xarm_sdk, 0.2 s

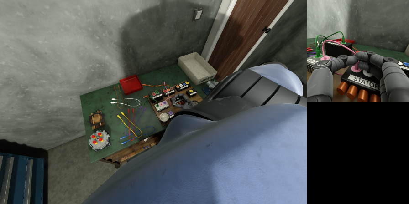R 429 -552 906, 99 8 -8, 9 -100 3, 0, tips 0 -13 161, 15 4 160, -15 11 161. Base. Head -39 58. Camera 103 -51 1743, 41 -33 -85, -63 -77 0
arm.set_servo_cartesian([428.9, -551.8, 905.9, 161.9, -85.1, 23.0])
arm.set_gripper_position(0)
arm.move_thumb(0.0, -12.8, 160.5)
arm.move_index(15.2, 4.5, 159.5)
arm.move_middle(-15.2, 10.8, 161.5)
base.move(0.0, 0.0, 0.0)
head.move(-39.4, 58.0)

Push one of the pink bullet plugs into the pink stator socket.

arm.set_servo_cartesian([425.9, -551.7, 896.8, 163.7, -84.4, 21.3])
arm.move_thumb(0.0, -1.3, 153.0)
arm.move_index(15.2, -1.7, 156.1)
arm.move_middle(-15.2, -0.3, 155.9)
head.move(-39.3, 58.0)
